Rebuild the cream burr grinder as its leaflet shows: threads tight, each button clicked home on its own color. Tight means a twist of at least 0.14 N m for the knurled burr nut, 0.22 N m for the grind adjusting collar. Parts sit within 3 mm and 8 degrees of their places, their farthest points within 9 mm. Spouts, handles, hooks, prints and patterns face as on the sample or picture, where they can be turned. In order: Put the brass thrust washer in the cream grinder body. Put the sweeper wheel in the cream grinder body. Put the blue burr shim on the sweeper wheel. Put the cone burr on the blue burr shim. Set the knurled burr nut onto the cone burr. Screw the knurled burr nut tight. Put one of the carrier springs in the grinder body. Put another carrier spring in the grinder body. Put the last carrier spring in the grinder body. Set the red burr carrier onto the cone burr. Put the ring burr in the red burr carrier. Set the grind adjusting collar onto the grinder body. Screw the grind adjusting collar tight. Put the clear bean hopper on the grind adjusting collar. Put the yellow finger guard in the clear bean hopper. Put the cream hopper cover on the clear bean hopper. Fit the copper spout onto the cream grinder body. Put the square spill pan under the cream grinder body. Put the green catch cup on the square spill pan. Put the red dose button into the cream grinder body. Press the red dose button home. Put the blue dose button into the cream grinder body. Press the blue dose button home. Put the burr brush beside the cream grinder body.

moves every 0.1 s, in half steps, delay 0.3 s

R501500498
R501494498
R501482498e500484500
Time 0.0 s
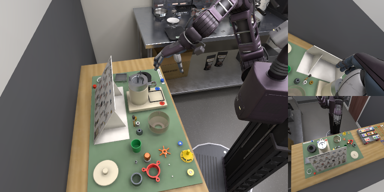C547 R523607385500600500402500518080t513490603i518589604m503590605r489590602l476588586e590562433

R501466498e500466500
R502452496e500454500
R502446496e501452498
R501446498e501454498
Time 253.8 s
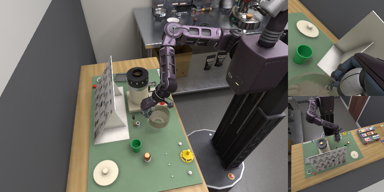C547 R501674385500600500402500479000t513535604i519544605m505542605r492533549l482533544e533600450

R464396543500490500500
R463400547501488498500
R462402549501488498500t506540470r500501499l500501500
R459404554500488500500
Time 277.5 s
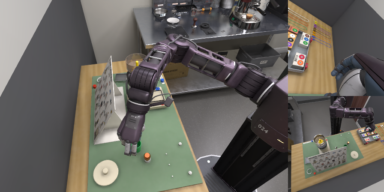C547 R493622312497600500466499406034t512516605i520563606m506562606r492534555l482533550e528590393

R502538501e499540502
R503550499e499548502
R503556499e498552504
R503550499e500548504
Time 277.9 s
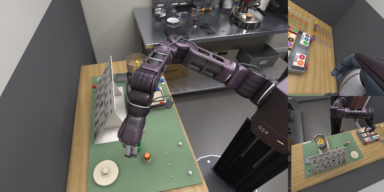C547 R493626311496600500466499406034t512516605i520563606m506562606r492534555l482533550e528594393

R504542500e501544503
R504534500e502542501
R503524499e501534498
hold
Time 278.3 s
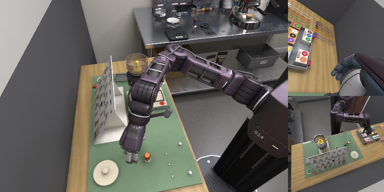C547 R493635311496600500466499406034t512516605i520563606m506562606r492534555l482533550e528603393

hold
hold
hold
hold
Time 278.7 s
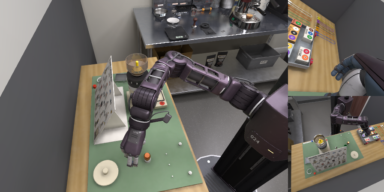C547 R493639311497600500466499406034t512516605i520563606m506562606r492534555l482533550e528607393

R487518505500506500500
R469538511500512500500
R452556516500522500500
R442566519498528499500
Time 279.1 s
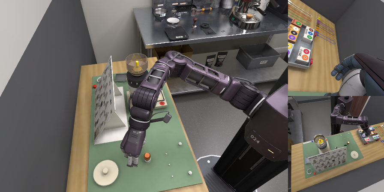C547 R492640312496600501465499406034t512516605i520563606m506562606r492534555l482533550e528608393

R438572519498534499500
R435574520500536500500
R438570519500536500500
R439570520500538500500e491518481
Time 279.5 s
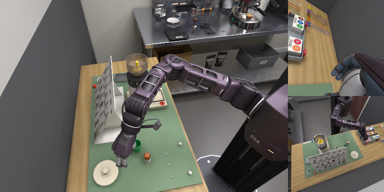C547 R481653315498600500448499414034t512516605i520563606m506562606r492534555l482533550e527613393

R440570518498538499500e491518476
R440570518498538499500
R439574520500538500500
R439578520500536500500
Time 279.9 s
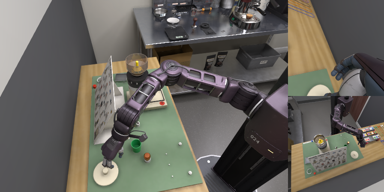C547 R468668319499600501428500431034t512516605i520563606m506562606r492534555l482533550e525618389

R450576516499530502500
R463572510499524502500
R482556506500516500500
R494540504500508500500
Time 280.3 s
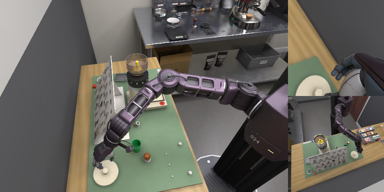C547 R456683323500600500413500450034t512516605i520563606m506562606r492534555l482533550e522625382

R500522500
R503512499
R503502499
hold
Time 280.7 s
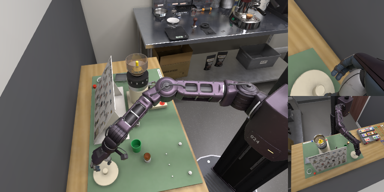C547 R453693324501600500410500457034t512516605i520563606m506562606r492534555l482533550e522630378

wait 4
R504498502
hold
hold
hold
R501518498e498506490
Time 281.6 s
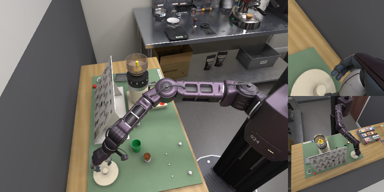C547 R453693324500600500410500456034t512516605i520563606m506562606r492534555l482533550e522630378

R496538498
R498552499
R501552498
R503542499
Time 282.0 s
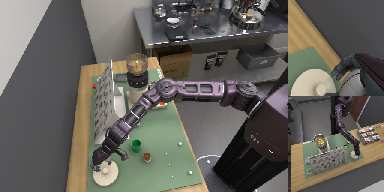C547 R453696324500600500410500456034t512516605i520563606m506562606r492534555l482533550e521632377

R503530499
R503514499
hold
hold
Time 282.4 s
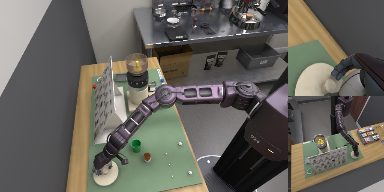C547 R452705324501600500410500457034t512516605i520563606m506562606r492534555l482533550e521637374

hold
Rt500507500i500493500m500494500
hold
Rt500507500i500493500m500494500
Rt500506500i500493500m500494500
Rt500501499m500499499
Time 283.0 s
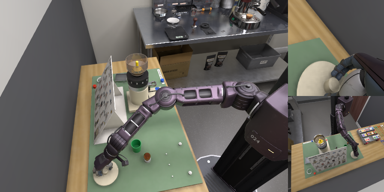C547 R452707324500600500410500456028t512519605i520559606m506560606r492534555l482533550e522638374

Rt501508497i499495498m499496498
Rt502516495i499493497m499493497r500500498l500500498
Rt502521493i499492497m499492497
Rt502520494i499491497m500492497r500500497
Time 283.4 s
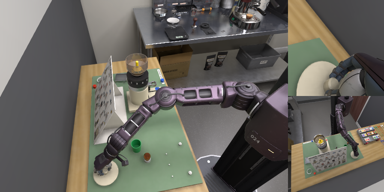C547 R452707324500600500410500457021t512521605i520554606m506556606r492534555l482533550e521638374

Rt502519494l500500498
Rr500500498
Rr500500498l501500498
hold
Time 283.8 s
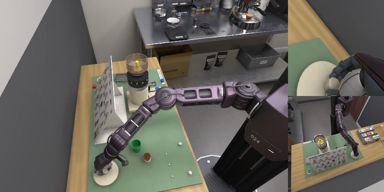C547 R452707324500600500410500456019t512523604i521554605m505555605r492534553l482533547e521638374

R504496500r500500498l500501498
R504484500
R504468500r500500498l500500498
R509446495499496502500
R515426491499490502500r500501498l500501499
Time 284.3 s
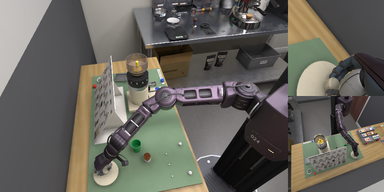C547 R452707324500600500410500456019t512523604i521554605m505555605r492533550l482534545e521637374

R523408486500486500500
R532396481501482498500e506442527
R538388477500478500500e507440525
R543386477500476500500i498490497r499501499e508446523
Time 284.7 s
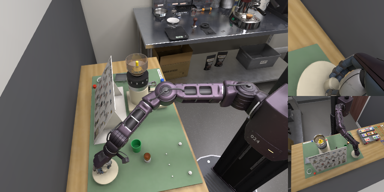C547 R454695323499600500412499453019t512523604i521554605m505555605r492534548l482534543e522630379

R543386475500474500500e509454519
R543390475501472498500e509458510
R543390475501472498500e510460507
R544388473500472500500e509460499
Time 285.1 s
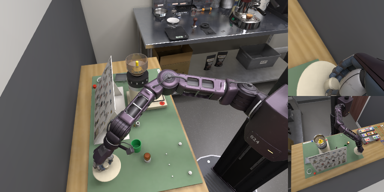C547 R461673319500600500420500440019t512523604i520554605m505555605r492535547l482535543e523619384

R544388473500472500500e509460493
R543388475500472500500e508460486
R541388474500472500500e509460480
R541390474500474500500e511460474
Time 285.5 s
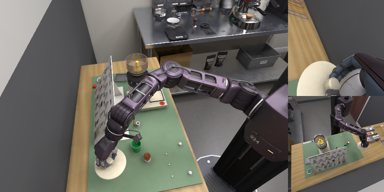C547 R469652314500600500433500426019t512523604i520554605m505555605r491535547l482535543e525611384

R542394472501478498500e512460466
R541400474501480498500e517458466
R538416477500484500500e515460470
R534434482500488500500e517462477
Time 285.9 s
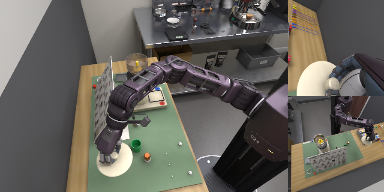C547 R477630309500600500448500415019t512523604i520554605m505555605r491535547l482535543e527602379

R525462487500492500500e512476488
R517484490e506488496
R511498494e501498503
Re501500503
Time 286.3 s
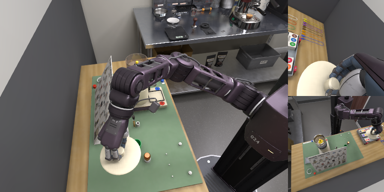C547 R483614305500600500457500410019t512523604i520554605m505555605r491535547l482535543e530595374

hold
hold
hold
B498497497
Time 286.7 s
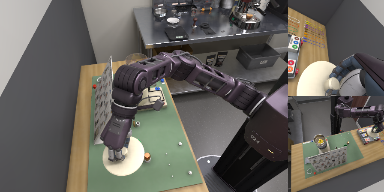C547 R485614304500600500458500409019t512523604i520554605m505555605r491535547l482535543e530595374

B494490489
B487479477
B480468465
B473459454
B468452446
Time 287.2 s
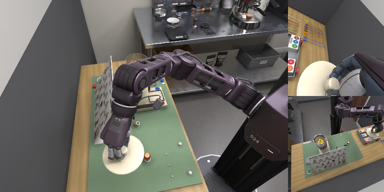C547 R484614308500600501456500410019t512523604i520554605m505555605r491535547l482535543e531595382

R503498503498498499500 B465448440
B464446437
R503500497500500500500 B463446437
B465448441
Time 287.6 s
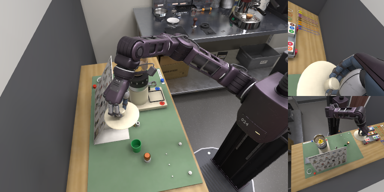C547 R480614352500600500445500417019t512523604i520554605m505555605r491535547l482535543e537595420

B468452446
B473459454
B479468463
B486478475
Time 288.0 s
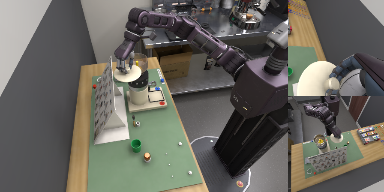C547 R483614408500600499431500428019t512523604i520554605m505555605r491535547l482535543e551595463

B494489488
hold
hold
hold
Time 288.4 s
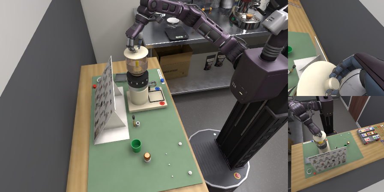C547 R489613437500600499424499435019t512523604i520554605m505555605r491535547l482535543e560595481

hold
hold
hold
hold
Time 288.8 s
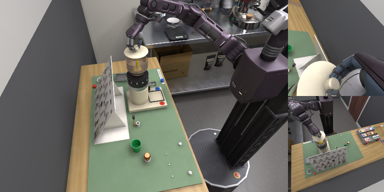C547 R488614435500600500424500435019t512523604i520554605m505555605r491535547l482535543e559595481

R501514498
R501530503
R502534505
R502526501
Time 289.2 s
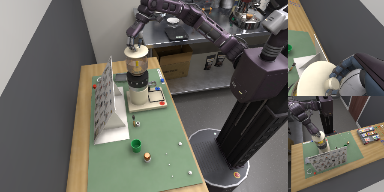C547 R488614436500600500424500435019t512523604i520554605m505555605r491535547l482535543e559595481

R503516499
R503508497
hold
hold
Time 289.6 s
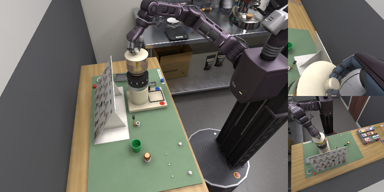C547 R488620437500600500424500435019t512523604i520554605m505555605r491535547l482535543e559598484

hold
hold
hold
R502498494t503518494i498489496r500501500
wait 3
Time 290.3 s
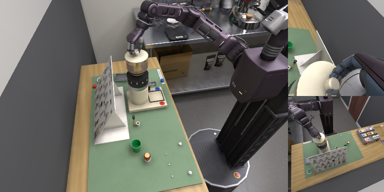C547 R488621437500600500424500435019t512523604i520554605m505555605r491535547l482535543e559598484

hold
R504502500
R504508500
R504510502501500503500
R502510501
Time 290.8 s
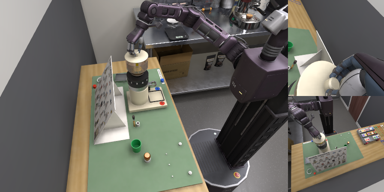C547 R488621437500600500424500435018t513523604i520554605m505555605r491536547l482535543e559598484

R503510499
R503510499502500501500
R503512499
R503512499
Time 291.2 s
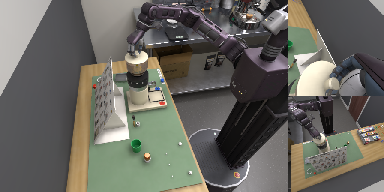C547 R488624437499600500424499435018t513523604i520554605m505555605r491536547l482535543e559600486

R503510497
R503506497
R503502497
hold
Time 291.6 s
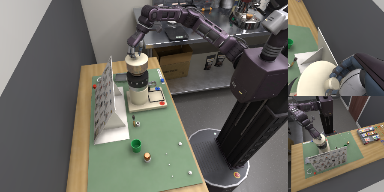C547 R488627437499600501424500435018t513523604i520554605m505555605r491536547l482535543e559601487

R503500499
hold
Rt501514496i498492497m500495498
Rt500505499i499497499m500498499
Rt500499500i500501500m500501500
Rt500497500i501503500m500503500
Rt500495500i500505500m500505500
Ri500504500
Rt500498500i500503500r500500501l500500501
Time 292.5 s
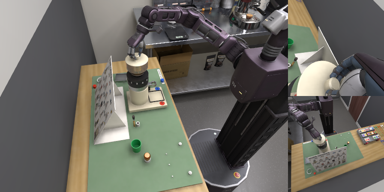C547 R488627437499600501424500435021t512522604i520555605m505556605r491536547l482535543e559601487

Rr500499504l500499503
Ri500501500r500499503
Rr500499505l501498504
R503496499r500500503l500500503
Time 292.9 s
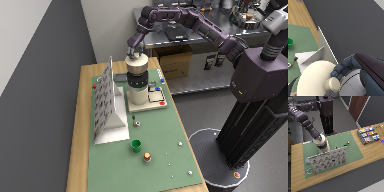C547 R488627437499600501424500435030t512518604i520560605m506561605r491535549l482535544e559601487

Rr500501503
R503494497r500500502l500500501
R503488497
R503478497
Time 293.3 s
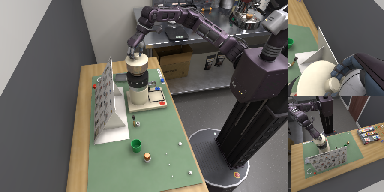C547 R488627437499600501424500435030t512518604i520561605m506561605r491535553l482534548e559601487

R503472499r500499501l501500501
R503470499
R503480499
R503490497l500499501
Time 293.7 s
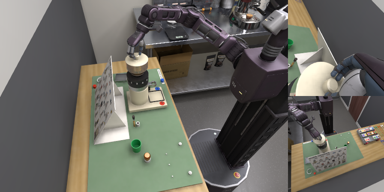C547 R488624437499600501424500435030t512518604i520561605m506561605r492534554l482533549e559600486

hold
hold
R503498499
R504488495t501494500i500506500m500506500e504490495
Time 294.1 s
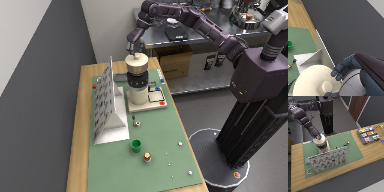C547 R488621437499600501424500435030t512518604i520561605m506561605r492534555l482532550e559599485

R505468489501496503500e504480486
R507462473502494505500
R508474456502492505500t500498500
R511498437504492506500
R511522422505488509500
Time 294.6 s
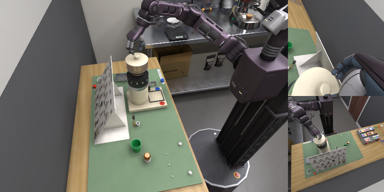C547 R489616435497600501426499433041t513513604i520566605m506566605r492534555l482532550e560596482

R514540410506484511500
R517554405507482514500e486506477
R518564401506480516500e485508474
R517570403506478516500e483510469
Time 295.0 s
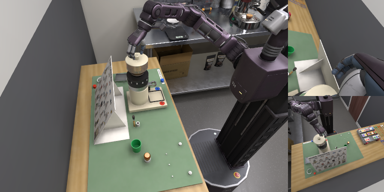C547 R490619421492600504431497427042t513512604i520566605m506567605r492534555l482532550e557596477

R516572407508478517500
R517574409508476517500
R517574409507476518500
R517574409507476518500
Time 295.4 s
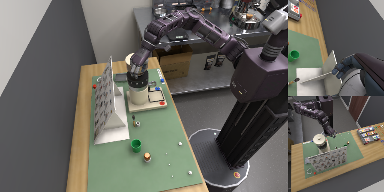C547 R493633402480598508443495418042t513512604i520566605m506567605r492534555l482532550e554597471

R517574409507476518500e481518438
R517576409510476517500
R519576410510476517500
R519576410508476517500
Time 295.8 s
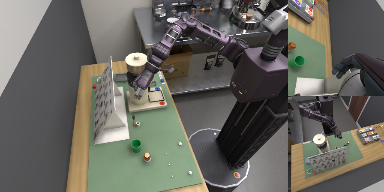C547 R495648384467594509458494409042t513512604i520566605m506567605r492534555l482532550e549602460

R516574411506478516500
R518574412506478516500
R519574410506480516500e499546417
R519576410506482516500e506550415
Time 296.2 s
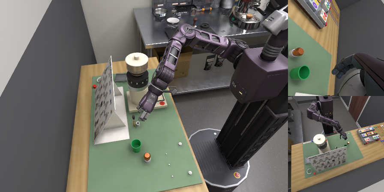C547 R498663366455589508474496403042t513512604i520566605m506567605r492534555l482532550e546609445

R518572416505484513500e508560425
R516562426504486510500e508572440
R512550446503490508500e507568457
R509540469e504560476
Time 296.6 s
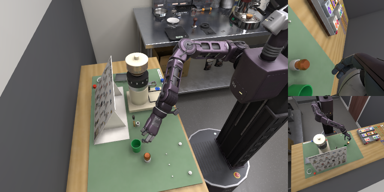C547 R501679348446584506487499401042t513512604i520566605m506567605r492534555l482532550e546619428

R505528487501498503500e501544492
R502516496
hold
hold
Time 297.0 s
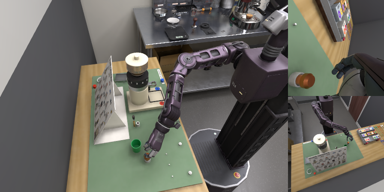C547 R502688340443582505492500400042t513512604i520566605m506567605r492534555l482532550e547631422

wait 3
R501500503
hold
R502500501
hold
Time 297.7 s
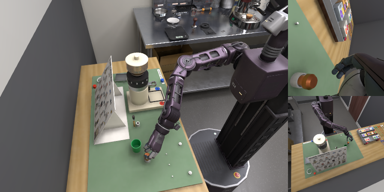C547 R502688340443582505492500400042t513512604i520566605m506567605r492534555l482532550e547632422

hold
R503520499e501528503
R503540499e503552503
R502554501e506562502
R502554501e508558501
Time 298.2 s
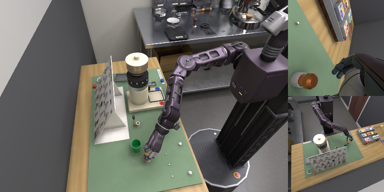C547 R502689340443582505492500400042t513512604i520566605m506567605r492534555l482532550e547634422

R504544500e508548497
R503530499e508532501
R503516499
hold
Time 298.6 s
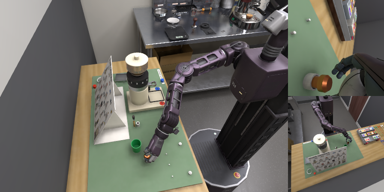C547 R502700341443582505492500400042t513512604i520566605m506567605r492534555l482532550e549646422

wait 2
Rt500506500i500495500m500495500
hold
Ri500495500m500495500
Rt500504500i500495500m500496500
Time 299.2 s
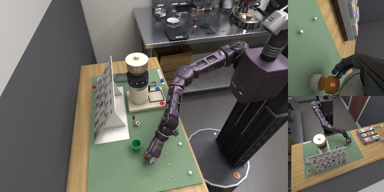C547 R502702340443582505492500400042t513512604i520566605m506567605r492534555l482532550e549648422

Rt500504500i500495500m500495500
Rt500501500i500495500
Rt500503500i499499500m500499500
Rt501511498i499496499m500496499r500500498l500501498
